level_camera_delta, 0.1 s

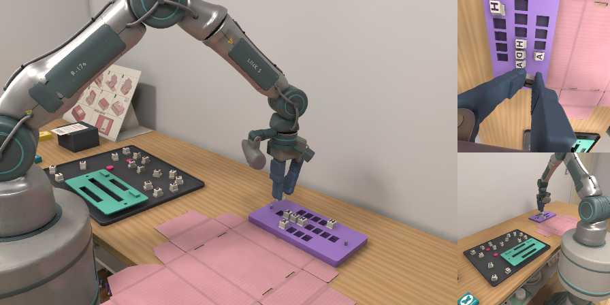R 140 511 960, -2 100 0, -84 -1 -54, 16. Base. Camera 1371, 1 38 92, 100 -2 0

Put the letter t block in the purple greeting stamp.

R550510472500485499484 B500500500
